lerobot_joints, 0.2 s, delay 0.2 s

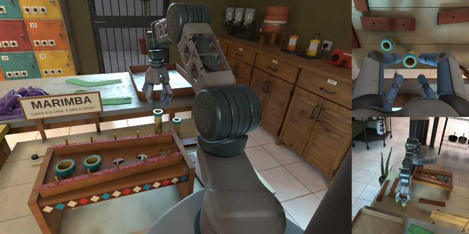R joints 37 -20 45 69 -1 66 -39, 656 -244 904, -1 1 -100, 92 38 -1, 61, tips 0 -40 157, 39 0 157, 0 40 157, -40 0 157. Torso joints 581. Base. Camera -37 239 1302, 66 -57 -49, -64 -77 2
{"j1.pos": 37.1, "j2.pos": -19.5, "j3.pos": 45.4, "j4.pos": 68.9, "j5.pos": -0.7, "j6.pos": 66.3, "j7.pos": -39.5, "grip.pos": 38, "thumb_x.pos": 0.0, "thumb_y.pos": -40.0, "thumb_z.pos": 157.2, "index_x.pos": 39.4, "index_y.pos": 0.0, "index_z.pos": 156.8, "middle_x.pos": 0.0, "middle_y.pos": 40.1, "middle_z.pos": 157.4, "ring_x.pos": -40.0, "ring_y.pos": 0.0, "ring_z.pos": 156.9, "t1.pos": 581.2, "forward.pos": 0.0, "left.pos": 0.0, "turn_left.pos": 0.0}

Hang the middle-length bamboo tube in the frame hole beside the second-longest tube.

{"j1.pos": 37.0, "j2.pos": -19.3, "j3.pos": 47.0, "j4.pos": 68.5, "j5.pos": -0.2, "j6.pos": 64.7, "j7.pos": -40.0, "grip.pos": 38, "thumb_x.pos": 0.0, "thumb_y.pos": -39.7, "thumb_z.pos": 157.2, "index_x.pos": 39.1, "index_y.pos": 0.0, "index_z.pos": 156.8, "middle_x.pos": 0.0, "middle_y.pos": 39.7, "middle_z.pos": 157.4, "ring_x.pos": -39.6, "ring_y.pos": 0.0, "ring_z.pos": 156.8, "t1.pos": 581.2, "forward.pos": 0.0, "left.pos": 0.0, "turn_left.pos": 0.0}
